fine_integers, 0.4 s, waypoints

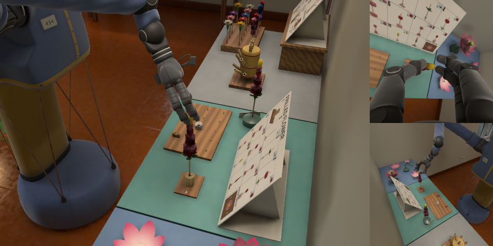R 845 -286 300, 58 -23 -78, 24 -87 43, 21, tips 0 -23 177, 15 21 178, -15 20 179. Camera 1182 -1127 981, -31 72 -62, 92 40 1
84484,-28603,29975,26212,5127,7811,2080,0,-2251,17706,1517,2110,17847,-1517,2048,17858

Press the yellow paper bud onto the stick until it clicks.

84499,-28612,29969,26353,5104,7822,680,0,-1509,17562,1517,1486,17789,-1517,1464,17776
